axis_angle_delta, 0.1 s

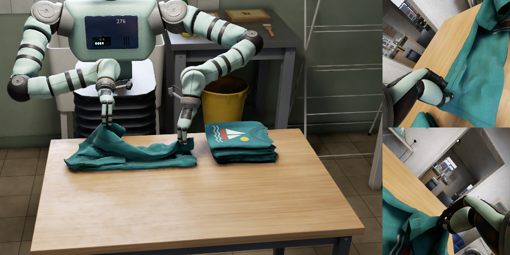R 458 -19 125, 42 -4 -91, 90 -6 42, 0, tips 14 36 103, 18 47 105, 3 46 104. L 475 225 58, -12 5 -99, -94 32 13, 0, tips 13 -36 103, 18 -47 105, 3 -45 104. Base. Camera 2079 33 941, -88 12 -46, 12 99 2

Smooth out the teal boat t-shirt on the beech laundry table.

right position: 0.2 -1.7 1.4; rotation: 0.02 -0.43 0.90 2.1; gripper: 0.0; thumb: 0.1 1.1 -0.4; index: -0.2 -0.9 -0.3; middle: 0.0 -0.3 -0.2
left position: 0.0 0.2 2.3; rotation: -0.24 -0.85 0.48 5.8; thumb: 0.1 -1.1 -0.4; index: -0.1 0.9 -0.4; middle: 0.0 0.2 -0.1
base: 0.0 0.0 0.0
